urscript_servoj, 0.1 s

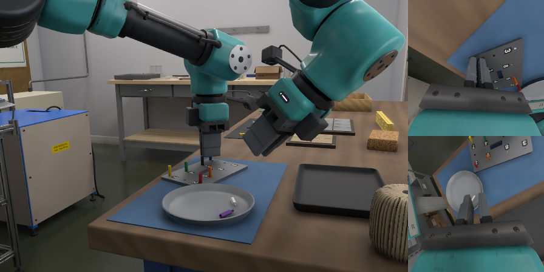R joints -7 51 70 26 66 95, 709 -92 95, -13 67 -73, 97 -6 -23, 14. L joints -14 70 46 -21 70 -14, 827 92 29, 0 0 -100, -58 -81 0, 5. Camera 249 -349 224, 77 60 -22, 62 -79 -2
servoj([-0.1145, 0.8961, 1.2296, 0.4470, 1.1521, 1.6507]) # right
rq_move(218) # right
servoj([-0.2414, 1.2257, 0.8003, -0.3617, 1.2269, -0.2394]) # left
rq_move(243) # left

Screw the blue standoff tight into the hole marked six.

rq_move(219) # right
servoj([-0.2416, 1.2265, 0.7997, -0.3629, 1.2277, -0.6922]) # left
rq_move(244) # left
